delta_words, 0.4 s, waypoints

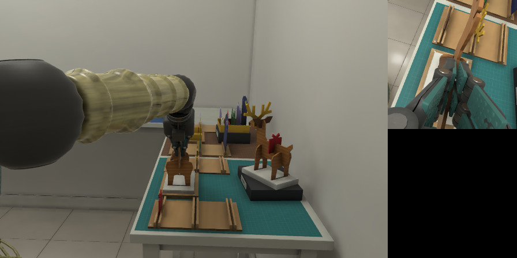R -32 303 945, 1 79 62, 100 0 -2, 4. Camera 428, 1 25 97, 100 -3 0

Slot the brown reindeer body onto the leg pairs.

R down 10 close 4
